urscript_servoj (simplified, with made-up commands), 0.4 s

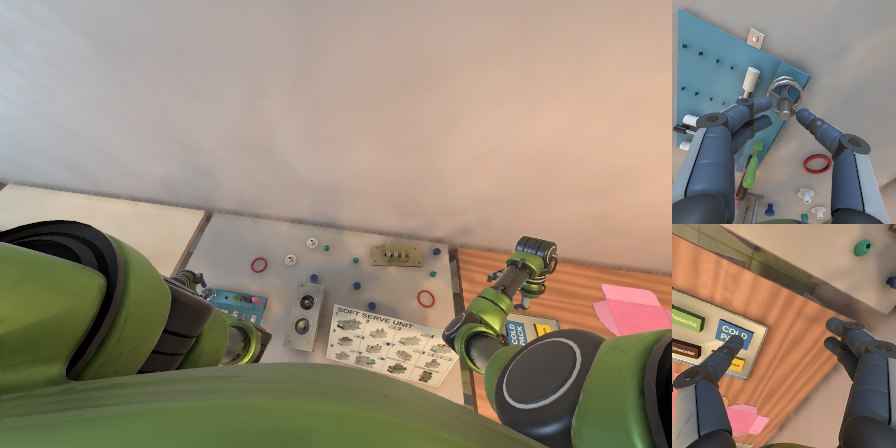R joints 38 15 81 -39 -109 -77, 395 -552 197, 0 0 -100, 87 50 0, 90, tips 0 -55 146, 12 53 147, -12 53 147. L joints 75 -3 86 36 -62 114, 237 585 95, 0 0 -100, 94 35 0, 27, tips 0 22 146, 12 -21 146, -12 -21 146. Torso joints 838. Base. Camera 99 11 1022, 50 8 -86, 16 -99 0
right: servoj([0.6698, 0.2603, 1.4199, -0.6774, -1.8958, -1.3451])
right: rq_move(72)
right: set_thumb([0.000, -0.055, 0.146])
right: set_index([0.012, 0.053, 0.147])
right: set_middle([-0.012, 0.053, 0.147])
left: servoj([1.3148, -0.0608, 1.5095, 0.6363, -1.0887, 1.9843])
left: rq_move(201)
left: set_thumb([0.000, 0.022, 0.146])
left: set_index([0.012, -0.021, 0.146])
left: set_middle([-0.012, -0.021, 0.146])
set_torso([0.838])
set_base([0.000, 0.000, 0.0000])

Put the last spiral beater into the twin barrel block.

left: rq_move(234)
left: set_thumb([0.000, 0.013, 0.146])
left: set_index([0.012, -0.013, 0.147])
left: set_middle([-0.012, -0.014, 0.146])
